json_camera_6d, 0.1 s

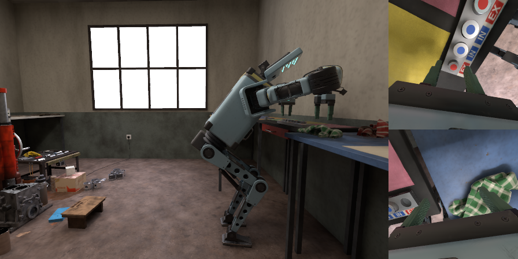R 695 -65 1042, 0 99 11, -9 11 -99, 110. L 711 -116 1493, 0 100 10, -99 1 -13, 49. Base. Camera 921, 0 -99 -11
{"right": {"position": [0.695, -0.065, 1.042], "rotation": [0.996, 0.008, -0.088, -0.089, 0.112, -0.990], "gripper": 0.110}, "left": {"position": [0.711, -0.116, 1.493], "rotation": [0.129, 0.098, -0.987, -0.992, 0.012, -0.129], "gripper": 0.049}, "base": [0.000, 0.000, 0.000]}

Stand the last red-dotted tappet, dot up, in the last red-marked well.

{"right": {"position": [0.695, -0.066, 1.042], "rotation": [0.996, 0.008, -0.088, -0.089, 0.110, -0.990], "gripper": 0.110}, "left": {"position": [0.713, -0.121, 1.539], "rotation": [0.164, 0.106, -0.981, -0.986, 0.017, -0.163], "gripper": 0.049}, "base": [0.000, 0.000, 0.000]}
